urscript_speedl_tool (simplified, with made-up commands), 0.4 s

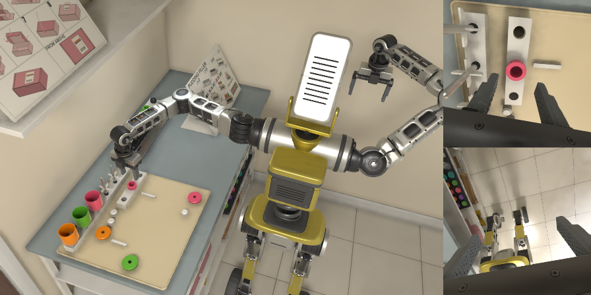R 569 835 1155, 0 100 0, 94 0 -34, 110. L -346 1131 998, 0 100 0, 89 0 -45, 54. Base. Camera 1250, 1 70 72, 100 -2 0

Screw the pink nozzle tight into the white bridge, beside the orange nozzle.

right: speedl(in_tool([0.000, 0.000, 0.000, 0.00, 0.00, 0.00]), a=5)
right: rq_move(0)
left: speedl(in_tool([-0.002, 0.000, 0.035, 0.00, 0.00, 0.00]), a=5)
left: rq_move(130)
set_base([-0.001, 0.000, 0.000])
